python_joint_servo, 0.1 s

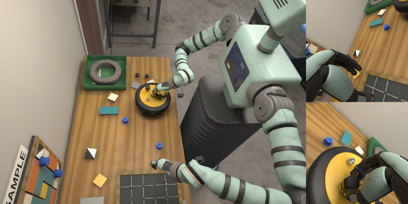R joints 37 23 -61 119 63 -144 143, 361 -50 1007, 0 0 -100, 96 -26 0, 26, tips 13 20 104, 20 59 106, 5 58 105. L joints 10 89 -18 113 106 -53 3, 399 376 1103, 0 0 -100, -83 56 1, 47, tips 13 -9 105, 20 -69 106, 6 -69 105. Torso joints 408. Base. Camera 522 587 1898, -11 -55 -83, -99 6 9
right.servo_j([0.646, 0.397, -1.060, 2.085, 1.103, -2.511, 2.491])
right.gripper.move(0.026)
right.move_thumb(0.013, 0.020, 0.104)
right.move_index(0.020, 0.059, 0.106)
right.move_middle(0.005, 0.058, 0.105)
left.servo_j([0.169, 1.560, -0.311, 1.977, 1.856, -0.928, 0.059])
left.gripper.move(0.047)
left.move_thumb(0.013, -0.009, 0.105)
left.move_index(0.020, -0.069, 0.106)
left.move_middle(0.006, -0.069, 0.105)
torso.move(0.408)
base.move(0.000, 0.000, 0.000)

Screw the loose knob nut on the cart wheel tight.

right.servo_j([0.775, 0.623, -1.182, 2.175, 0.935, -1.922, 1.955])
right.gripper.move(0.030)
right.move_thumb(0.013, 0.018, 0.104)
right.move_index(0.020, 0.062, 0.106)
right.move_middle(0.005, 0.060, 0.105)
left.servo_j([0.170, 1.562, -0.311, 1.980, 1.856, -0.929, 0.063])
left.move_thumb(0.013, -0.010, 0.105)
left.move_index(0.020, -0.068, 0.106)
left.move_middle(0.005, -0.068, 0.105)
